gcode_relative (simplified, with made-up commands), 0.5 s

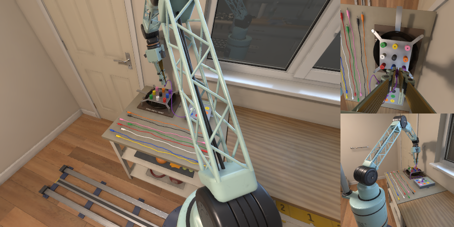R 844 -287 987, -25 -11 -96, 57 -82 -6, 10. Base. Camera 49 166 1560, 60 -38 -71, -54 -84 0

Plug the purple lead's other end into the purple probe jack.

G91 G1 X4.0 Y-32.2 Z-28.1 A-11.5 B10.6 C0.1 S0.0
